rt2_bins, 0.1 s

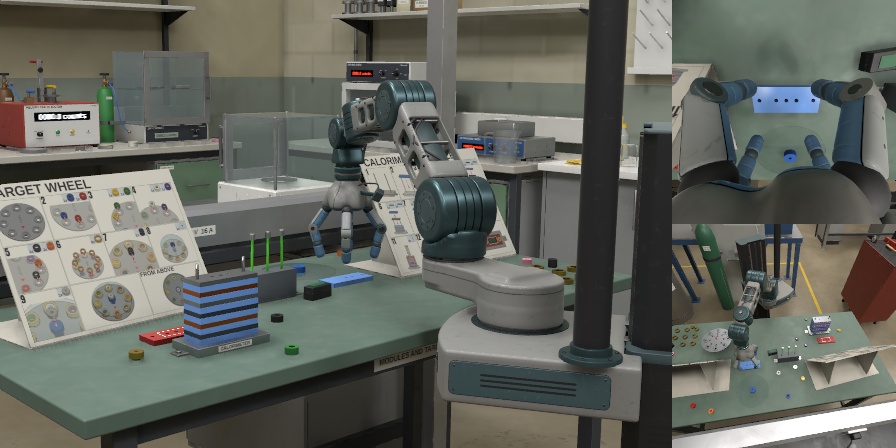R 497 -473 931, 0 0 -100, 97 26 0, 99, tips 0 -59 158, 59 0 158, 0 59 158, -59 0 158. Base. Camera -112 1550 1342, 30 -94 -16, -95 -30 1

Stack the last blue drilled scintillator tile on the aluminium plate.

0 128 129 119 128 128 128 114 128 125 129 133 128 129 128 133 129 123 128 129 128 128 128
